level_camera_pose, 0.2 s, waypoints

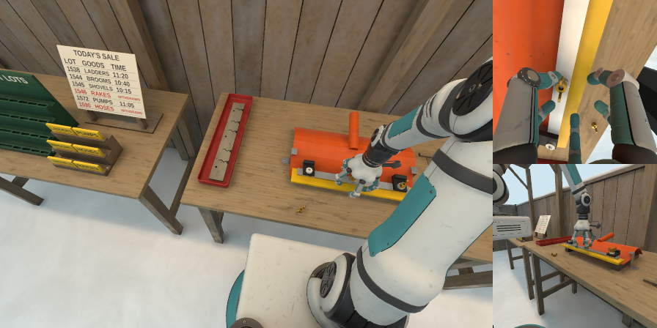R 392 736 381, 0 100 0, -79 0 -61, 74, tips 0 -47 147, 42 -13 146, 26 35 146, -26 35 147, -42 -14 146. Base. Camera 833, 0 85 53, 100 0 0
R598684345500600500421500439074t500500500i500500500m500500500r500500500l500500500 B500500500

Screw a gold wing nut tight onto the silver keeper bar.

R598684345500600500421500439073t500501500l501500500
